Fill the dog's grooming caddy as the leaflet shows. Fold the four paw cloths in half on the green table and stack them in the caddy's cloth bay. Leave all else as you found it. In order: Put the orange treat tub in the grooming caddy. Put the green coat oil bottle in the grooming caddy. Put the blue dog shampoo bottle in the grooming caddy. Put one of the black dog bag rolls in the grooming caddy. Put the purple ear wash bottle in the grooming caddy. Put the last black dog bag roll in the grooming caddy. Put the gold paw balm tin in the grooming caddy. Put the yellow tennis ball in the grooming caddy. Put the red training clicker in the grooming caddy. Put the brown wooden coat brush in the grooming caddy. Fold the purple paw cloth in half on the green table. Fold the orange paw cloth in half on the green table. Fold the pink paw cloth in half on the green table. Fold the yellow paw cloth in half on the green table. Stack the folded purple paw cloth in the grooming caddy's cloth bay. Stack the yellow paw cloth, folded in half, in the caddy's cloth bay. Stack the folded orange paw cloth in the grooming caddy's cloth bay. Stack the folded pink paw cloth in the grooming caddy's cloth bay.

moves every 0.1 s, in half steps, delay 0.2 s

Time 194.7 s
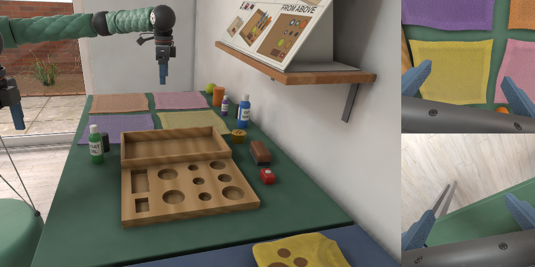C526 R393577390500600500497500600110e299540307 L469572512500600500497500600110e384531606

R498496501 L497496502
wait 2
L497498502 B501499501
L495498503 B501498501
L495498503 B502497501
R497498502 L493496504 B502497501
L493496504 B502496501
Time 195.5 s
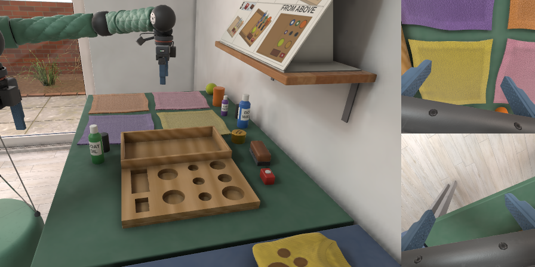C526 R394577389500600500496500600110e300540307 L469572512500600500496500600110e384531606

L492498505500502500500 B503495502
L490496504 B504495502
L492498505 B504495502
L490498506 B504494503
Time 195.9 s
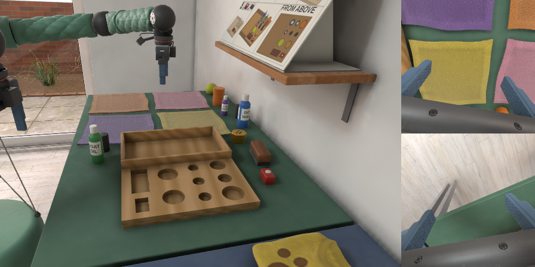C526 R396577388500600500496500600110e302540305 L469572512500600500497500600110e385531606

L488496507 B504493503
L487496506500502500500 B504492503
L487496506 B505492503
R498496501 L487498506 B506491504
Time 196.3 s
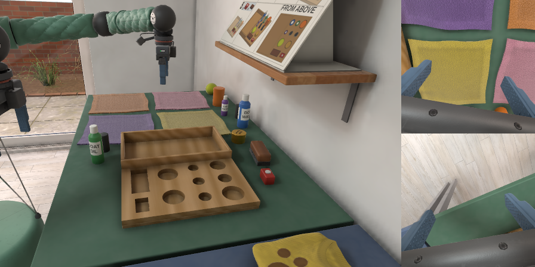C526 R398577387500600500495500600110e305540303 L469572512500600500496500600110e385531607

L488498507499502498500 B506491504
L486498509 B506491504
L483496511500502500500 B506490504
L484496508 B506490504
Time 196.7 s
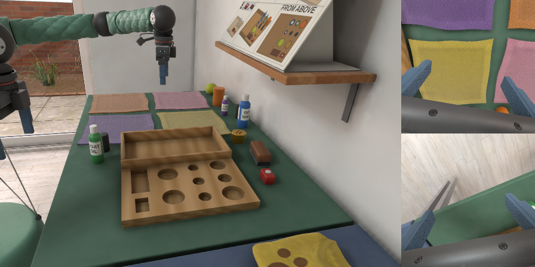C526 R402578385500600500494500600110e309540301 L469572512501600500497500600110e385532607

L484496508498502501500 B507489504
L484498508 B508489505
L485498510500502500500 B508488505
L483498511 B507488505
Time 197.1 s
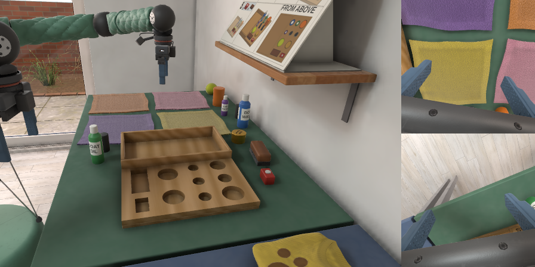C526 R407577383500600500493500600110e316540296 L469572512500600500497500600110e385532607

L480496510500502500500 B508487505
L479496508 B508487505
L482498509500502500500 B508487506
L481498512500502500500 B509486506
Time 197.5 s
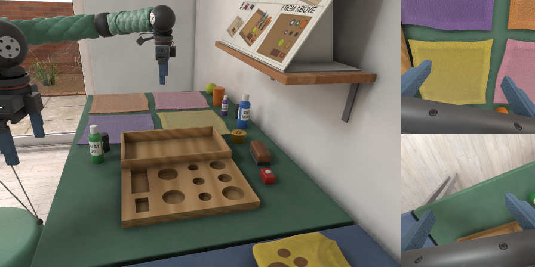C526 R411577380500600500491500600110e321540293 L469572512500600500497500600110e386532607

L481496512500504500500e498500504 B509486506
L480498510e498500504 B509486506
L479496511500502500500e498500504 B509486506
L479496511500502500500e495508508 B510485506
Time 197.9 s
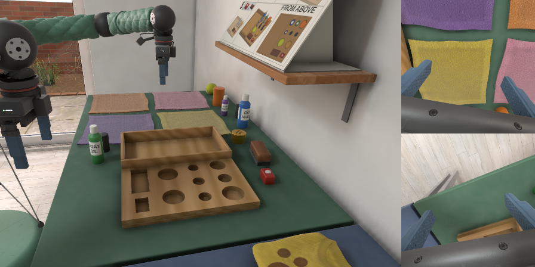C526 R418578377500600500489500599110e330540288 L469572512500600500497500600110e386532607

L479496511e495506508 B510485506
L480498510500502500500 B509485506
L479496511500504500500 B510485506
L477496512 B510485506
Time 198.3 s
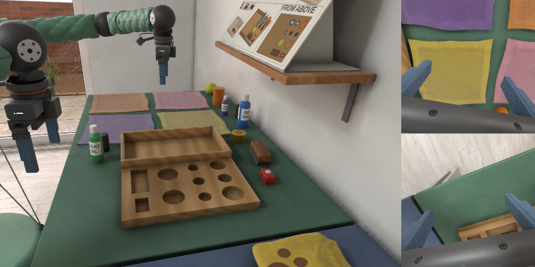C526 R424577374500600500488500599110e338540284 L469572512500600500496500600110e386532607

L479498511 B510485506
L479498511498502501500 B510484507
L479496511 B510484507
L477496512500502500500 B510485506
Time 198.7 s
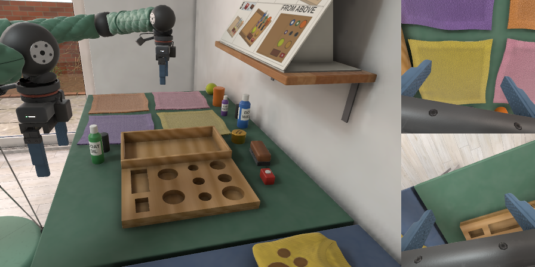C526 R431577371500600500486500599110e346540279 L469572512500600500496500600110e386532607

L479498511500502500500 B510485506
L479498511500504500500 B509485506
L479498511 B509485507
L477496512500502500500 B510485507
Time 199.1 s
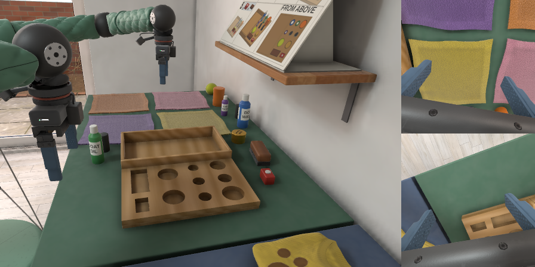C526 R438577369500600500484500599110e355540275 L469572512500600500497500600110e385533606

L479498511500502500500 B510485506
L480500510500504500500 B510485506
L479498508 B509485506
L479496511500502500500 B509485506
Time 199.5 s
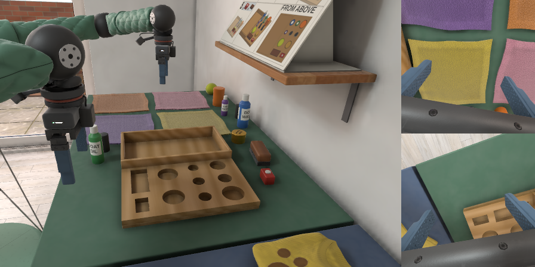C526 R444577366500600500482500598110e363540271 L469572512500600500497500600110e385533606

L477496512500502500500 B509485506
L481496512 B509486506
L480498510500502500500 B509486506
L480498510500502500500 B509487506
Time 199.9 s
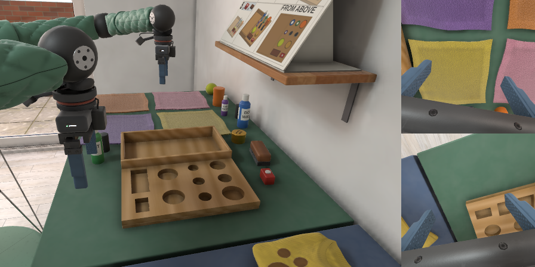C526 R450577364500600500481500598110e369540268 L469572512500600500496500600110e384533605

L480498510500502500500 B509487505
L482498509498502501500 B508487505
L482498509498502501500e497498502 B508487505
L482496509500502500500e497496502 B508488505
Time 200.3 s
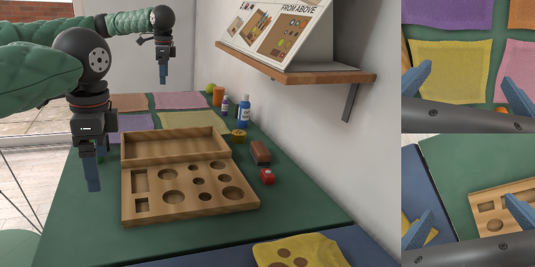C526 R456577362500600500479500598110e377540265 L469572512500600500496500600110e384534605

L484496508 B507489505
L485498510500502500500 B507489505
L483498511 B507489504
L485496507500502500500 B506490504
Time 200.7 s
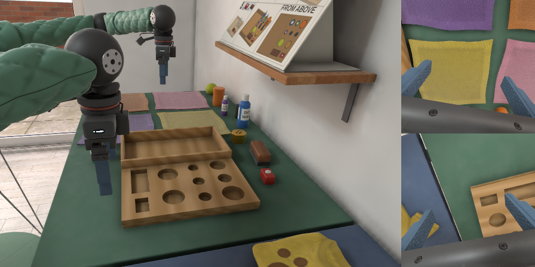C526 R462577360500600500477500597110e385540261 L469572512500600500496500600110e383533604

L487498506500502500500 B506491504
L485496507 B506491504
L485498507500502500500 B506491504
L487498506 B505492504
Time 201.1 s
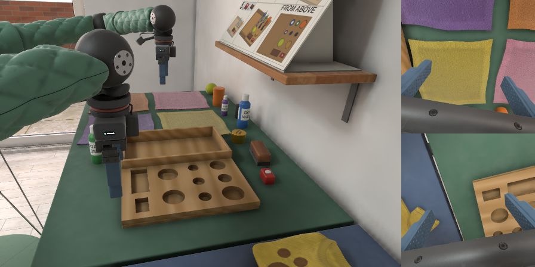C526 R466577359500600500476500597110e391540259 L469572512500600500496500600110e382533603

L490498506 B505493503
L488496507 B505493502
L489498505500502500500 B504493502
L490498504 B503494503
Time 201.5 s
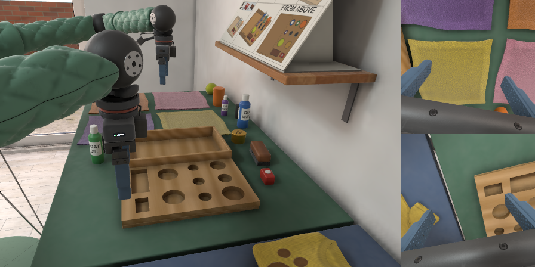C526 R470577358500600500475500597110e395540257 L469572512500600500496500600110e382534603

L490496504 B503495503
L492496505 B503495502
L492498505 B503496501
B502497501
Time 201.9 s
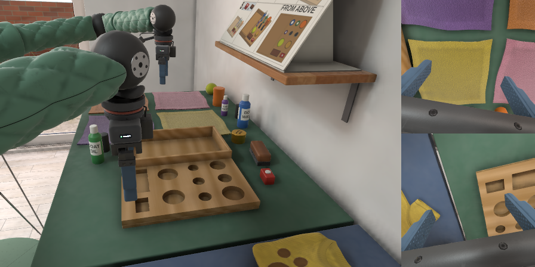C526 R472577357500600500475500597110e398540256 L469572512500600500496499600110e381534602

L494498502 B502497501
L492498503
B501498501
hold
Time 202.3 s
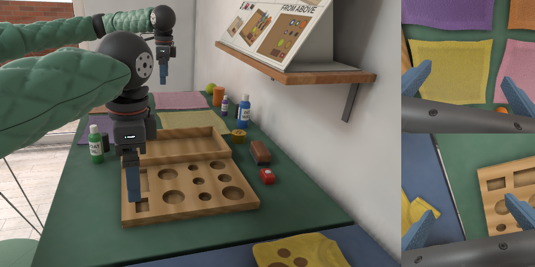C526 R473577356500600500474500597110e400540255 L469572512500600501496499600110e381534602

hold
hold
hold
L503498508
L511500514501498497497
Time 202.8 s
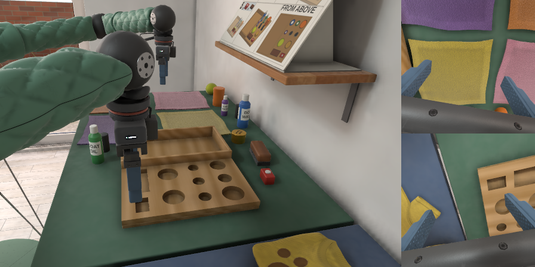C526 R474577356500600500474500597110e400540255 L469572512500600500496499600110e381534602

L523504526501496494500
L536508539502496492494
L551512555501494490500
L563514566501492487496
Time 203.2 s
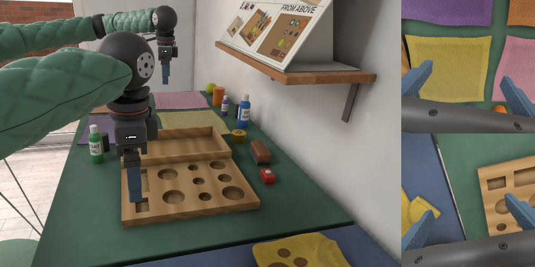C526 R474577356500600500474500597110e400540255 L473573516502600501494499600104e381535602

L567514569502492485500e502508499
L568514570502492485496
L568512570502492485500
L570512574502492485497
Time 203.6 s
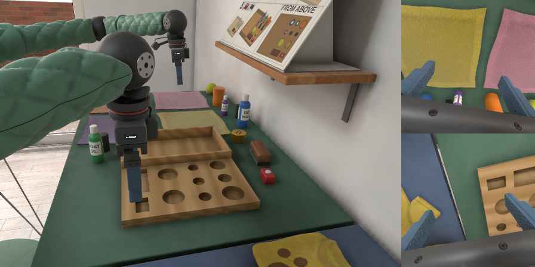C526 R474578356500600500474500597110e400541255 L486577529511599502489499599096e380537603

L569514572502492485500
L571514571504492483496e515510490
L570514569504492483500
L567512569502492485497
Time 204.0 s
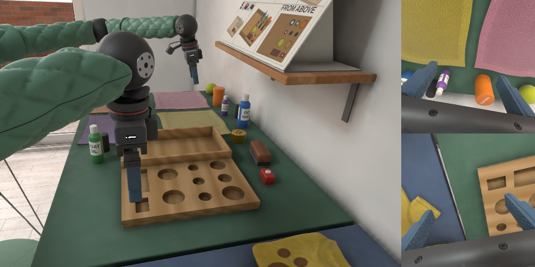C526 R473577356500600500474500597110e400541255 L500580542519598504484499599093e380540603

L563520566503492486500
L559524560502494489500
L551534546501494490500e530522481
L541540531502496492500e524520482
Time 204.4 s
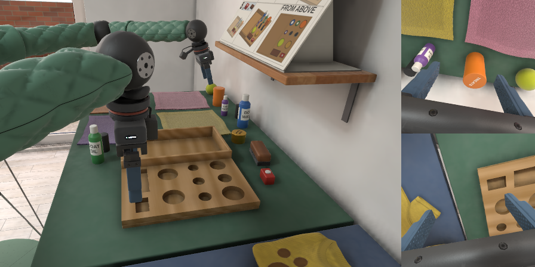C526 R473577356500600500474500597110e400541255 L516584557529595507477500597086e383543601

L529542520e526522481
L522546512e526526481
L517544508
L515542505
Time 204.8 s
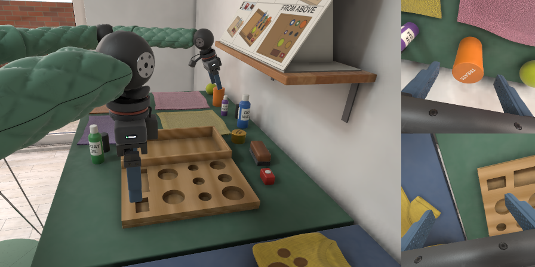C526 R473577356500600500474500597110e400541255 L525594563532594509475500597086e386546598

L512534504
L507526503
L502518503
L501510502
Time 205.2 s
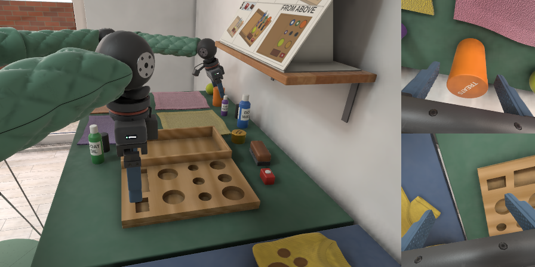C526 R474577356500600500474500597110e400541255 L528602564533594509475500597086e388550597

L501502502
hold
hold
hold
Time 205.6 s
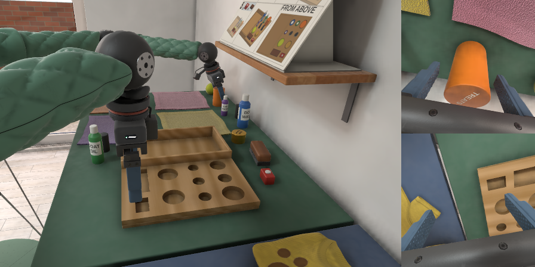C526 R473577356500600500474500597110e400541255 L529605564533594509475500597086e389551596

hold
hold
L494494502
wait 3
L498498501499500498492
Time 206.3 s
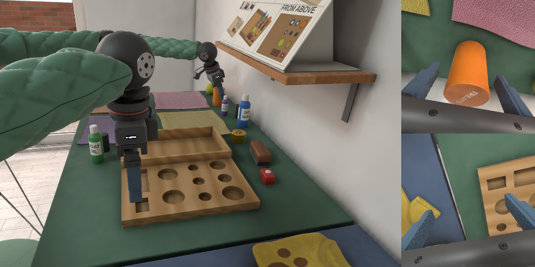C526 R474577356500600500474500597110e400541255 L529604565533594509475500597086e388551597

hold
L497498502500500500500
L498496501
L498496501500500500492
hold
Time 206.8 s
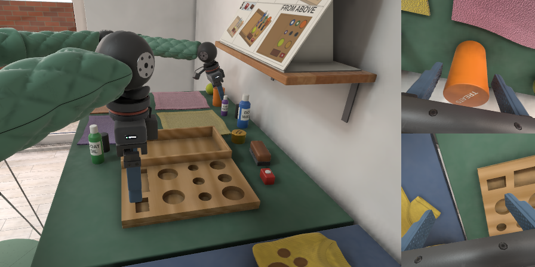C526 R473577356500600500474500597110e400541255 L528604565533594509475500597078e388551597

L497498502500500500492
hold
L498498501500500500492
hold
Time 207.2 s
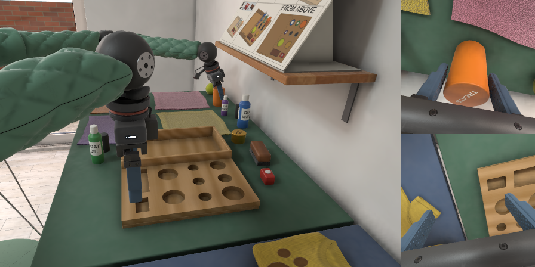C526 R473577356500600500474500597110e400541255 L529604565533594509475500597062e388551597

L498496501500500500492
hold
hold
hold
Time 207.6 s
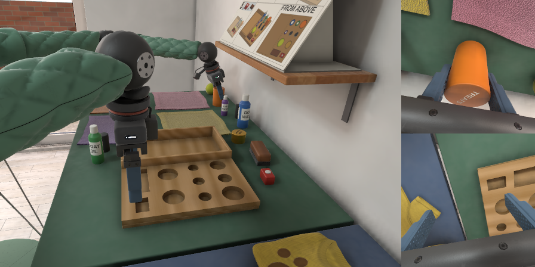C526 R474577356500600500474500597110e400541255 L529604565533594509475500597053e389551597

L496496500499500498492
hold
hold
hold
L498492501
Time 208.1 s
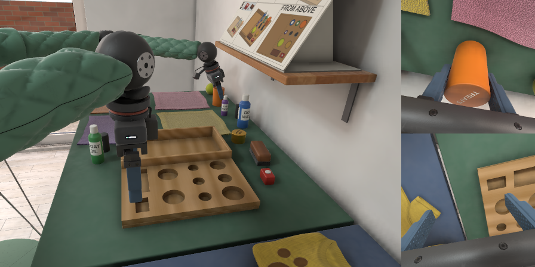C526 R474577356500600500474500597110e400541255 L528604565533594508475500597053e388551597

L497484499
L496470500
L492460498e512482493
L478448488
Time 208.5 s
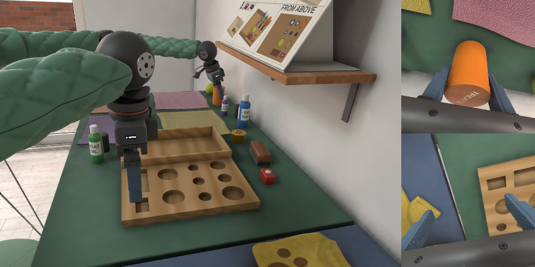C526 R474577356500600500474500597110e400541255 L528602565533594508475500597053e388550597

L463444471
L447454453
L438468440
L432480434
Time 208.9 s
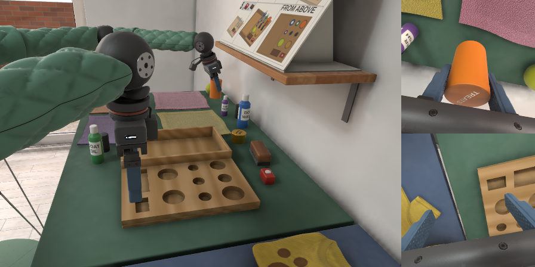C526 R473577356500600500474500597110e400540255 L522592559534594509475500597053e384545600

L430482431499500503500e486492509
L432482430e492488505
L436480425
L446484418
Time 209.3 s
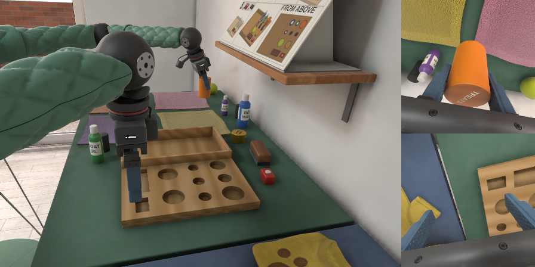C526 R474577356500600500474500597110e400540255 L509588547534594509475500597053e380544603

L456484412
L469488406
L481490403e548496467
Re510498505 L496492403e559492455
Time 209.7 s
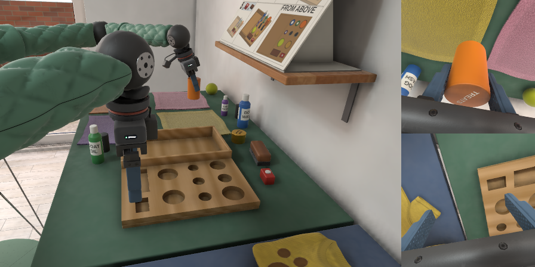C526 R473577356500600500474500597110e400540255 L498585527533594509475500597053e382542602

L506492401e567492448
L514498406e567504446
L520494404e572500438
L522494408e569502437
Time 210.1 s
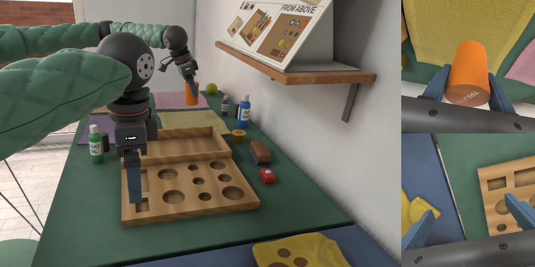C526 R473578356500600500474500597110e400540255 L498585509533594509475500597053e390540595

Re510502505 L522498408e569504430
L523496405e567500429
L523500405e566504425
L524494407e562500425
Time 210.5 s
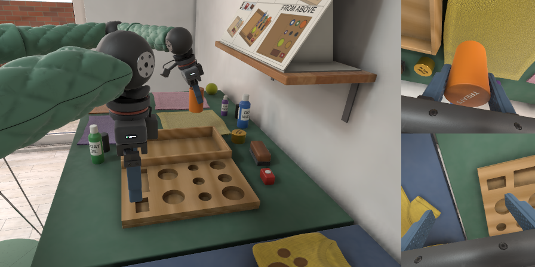C526 R473578356500600500474500597110e400539255 L503584489533594509475500597053e403539583

L523496405
L521496406
L523496405
L524496407e555502411
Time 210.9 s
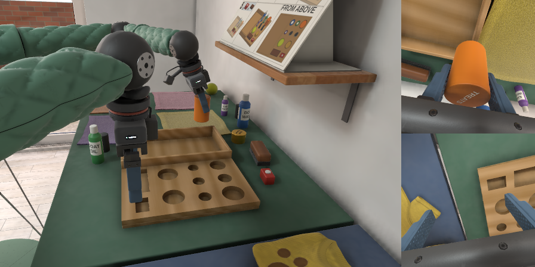C526 R474577356500600500474500597110e400540255 L509584466532594509475500597053e418539565

L524496407e549496412
L523494405
L522496403
L522496408
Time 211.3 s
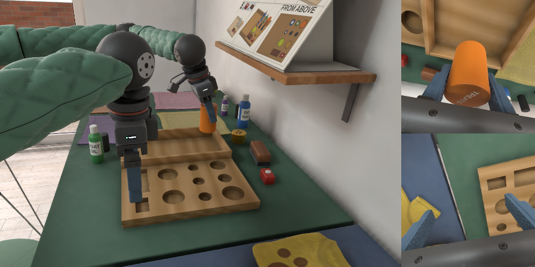C526 R474578356500600500474500597110e400540255 L514584449532594509475500597053e425538552

L522496408e538504403
L523496405e535498398
L524494407
L523496405
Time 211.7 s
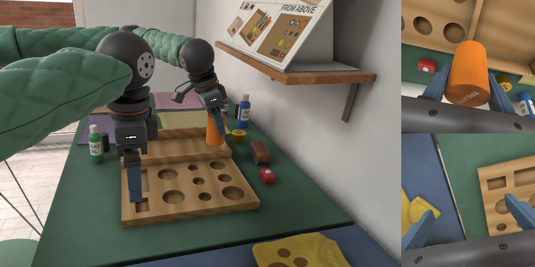C526 R474577356500600500474500597110e401540255 L519584428532594509475500597053e433538533

L523496405
L520500412e519508396
L521502413e515506393
L519510426
